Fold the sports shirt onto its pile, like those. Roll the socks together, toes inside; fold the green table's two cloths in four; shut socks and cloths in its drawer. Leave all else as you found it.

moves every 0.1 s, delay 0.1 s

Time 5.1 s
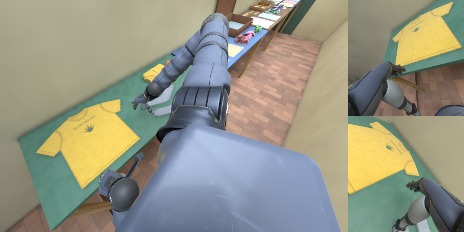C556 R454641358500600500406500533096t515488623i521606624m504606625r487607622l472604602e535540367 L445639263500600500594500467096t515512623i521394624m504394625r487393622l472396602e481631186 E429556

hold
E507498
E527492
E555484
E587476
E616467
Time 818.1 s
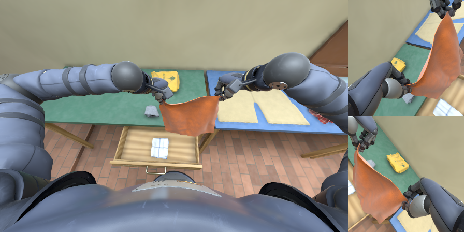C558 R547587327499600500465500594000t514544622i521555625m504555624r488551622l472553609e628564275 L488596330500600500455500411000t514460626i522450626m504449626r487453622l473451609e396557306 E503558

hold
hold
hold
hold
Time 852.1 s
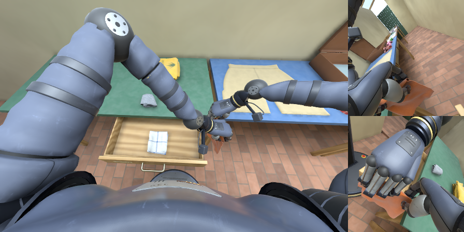C558 R555628323511599500401511498001t516544622i520559625m504560625r487556622l472557609e626541280 L555628298525597500403525498002t516457621i521440624m504440624r488443622l473440610e467529318 E503558

R501522498e499516503 L500523498500500499500e495531506
R501522498500500499500 L501522497e494531505
R502523498500500499500 L501522498e493531504
R501521498e498506504 L501521499e494529502
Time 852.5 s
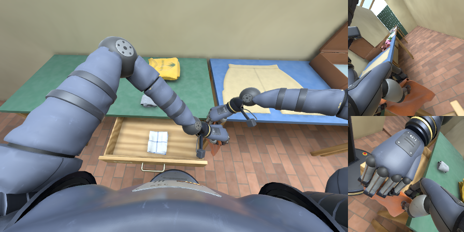C558 R556638322513599500401513498001t516544622i520559625m504560625r487556622l472557609e626547282 L555638297525597500403525498002t516457621i521440624m504440624r488443622l473440610e465542321 E503558

R500513499e498504503 L500513499500500499500e496517501
Re499503501 Le499508500
hold
hold
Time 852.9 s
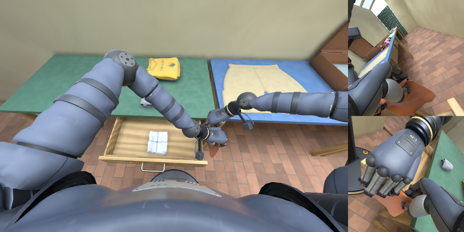C558 R556643322514599500401514498001t516544622i520559625m504560625r487556622l472557609e625549283 L555643297526597500403526498002t516457621i521440624m504440624r488443622l473440610e464550321 E503558

L500500500
hold
hold
hold
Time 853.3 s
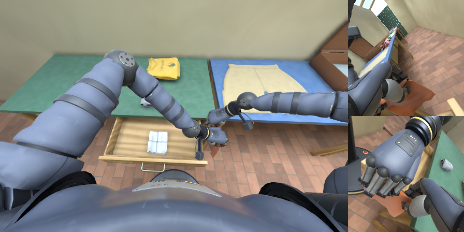C558 R556643322514599500401514498001t516544622i520559625m504560625r487556622l472557609e625549283 L555643297526597500403526498002t516457621i521440624m504440624r488443622l473440610e464550321 E503558

hold
hold
R500500500
hold
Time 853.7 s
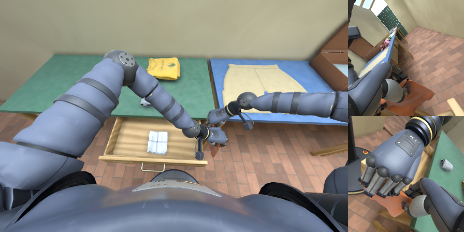C558 R556643322514599500401514498001t516544622i520559625m504560625r487556622l472557609e625549283 L555643297526597500403526498002t516457621i521440624m504440624r488443622l473440610e464550321 E503558

hold
hold
hold
hold
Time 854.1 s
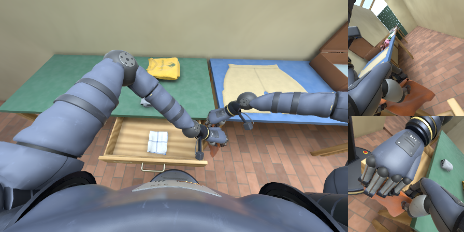C558 R556643322514599500401514498001t516544622i520559625m504560625r487556622l472557609e625549283 L555643297526597500403526498002t516457621i521440624m504440624r488443622l473440610e464550321 E503558

hold
R495502500500500499500 L496502500
R491504500 L491503500e490505502
R488504500 L488504500e487510502
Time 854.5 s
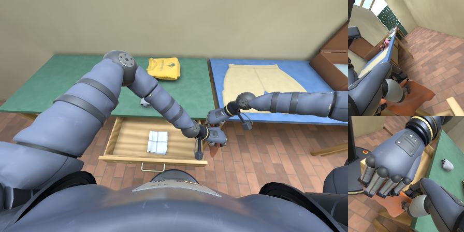C558 R555643322514599500401514498001t516544622i520559625m504560625r487556622l472557609e624549284 L554643297526597500403526498002t516457621i521440624m504440624r488443622l473440610e463551321 E503558

R488504500500500499500 L488504500e485511502
R488504500 L489505500e485509502
R489504500 L489505500e487509501
R490505500r500499500 L489505499e487507501
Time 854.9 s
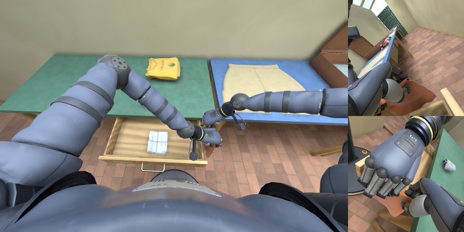C558 R550645322515599500401515498001t516544622i520559625m504560625r487556622l472557609e621549288 L550645297526597500403526498002t516457621i521440624m504440624r488443622l473440610e457554322 E503558

R489505500501500499500 L489504499e486507501
R489505499 L489505500e486510500
R489504500500500499500 L489505500e486509500
R489504500 L489505500e486507500
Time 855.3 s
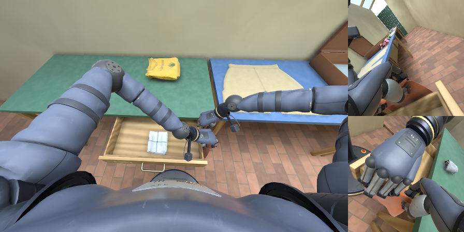C558 R546647321516599500401516498001t516544622i520559625m504560625r487555622l472557609e618550292 L545647297526597500403526498002t516457621i521440624m504440624r488443622l473440610e451558322 E503558

R489505500 L489504500e486509499
R489504500e492505507 L489504500e485508499
R489504500500500499500e493507506 L490505499e487510498
R489505500e494508505 L490505500e487509498
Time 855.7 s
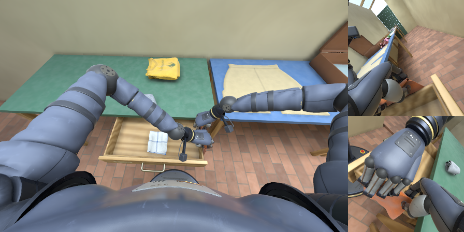C558 R541649322517599500401517498001t516544622i520559625m504560624r487555622l472557609e614551295 L540649297526597500403526498002t516457621i521440624m504440624r488443622l473440610e445562322 E503558

R490506500500500499500e494508505 L490505501e487508498
R491505500e493506506 L490506500e486507498
R491505500500500499500e492504507 L491505500e487509497
R490506500 L491505500e487508497
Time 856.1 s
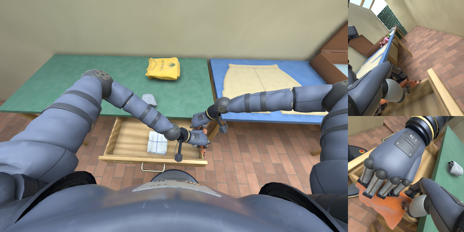C558 R537651322518598500402518498001t516544622i520559625m504560624r487555622l472557609e611554298 L536652297526597500403526498002t516457621i521440624m504440624r488443622l473440610e439565321 E503558

R490506500501500499500t501509496 L490506501e488507497
R491505501 L490506501e489506497
R491505501500500499500 L491506500e489506497
R490505501 L491505500e490505497
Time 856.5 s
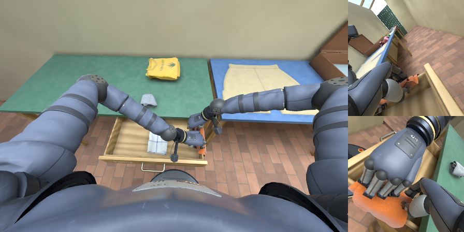C558 R533654322520598501402520498001t516544622i520559625m504560624r487555622l472557609e607556301 L532654297526597500403526498002t516457621i521440624m504440624r488443622l473440610e434569320 E503558

R490506500500500499500 L491505501e490505497
R491507500 L491507500
R492508500 L491508500
R492508501 L491509501
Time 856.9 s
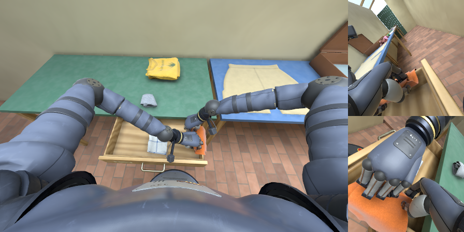C558 R529657322521598500402521498001t516544622i520559625m504560624r487555622l472557609e603557304 L528657297526597500403526498002t516457621i521440624m504440624r488443622l473440610e430571318 E503558

R492508501 L492509500
R492509501 L492509500
R492509500 L492508501
R491508500 L492508500
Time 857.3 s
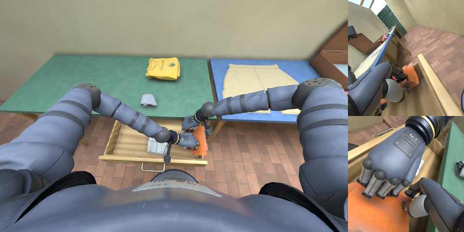C558 R525661322521598500402521498001t516544622i520559625m504560624r487555622l472557609e599560305 L525661297526597500403526498002t516457621i521440624m504440624r488443622l473440610e426575316 E503558

R492508500 L492508500
R492507500 L491507500
R492506500500500499500e493508502 L491506500
R491505501e493511501 L491506501500500499500
